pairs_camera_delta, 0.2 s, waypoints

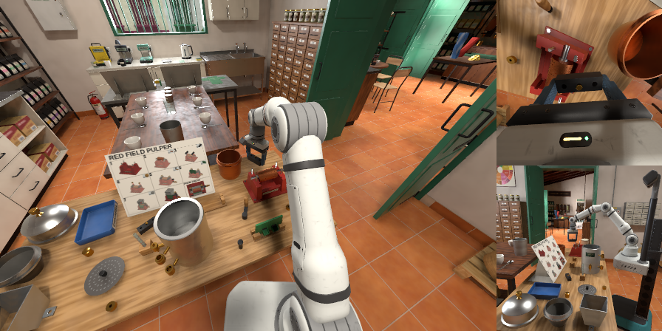R 37 -33 853, -1 75 66, -75 -44 49, 82. Base. Camera 719, 0 -75 -66

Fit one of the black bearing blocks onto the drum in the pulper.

position x=-5 y=+17 z=-34 rotation rx=-0.2 ry=+14.0 rz=+12.7 grip=-10 | base forward=-1 left=+0 turn_left=+0.0
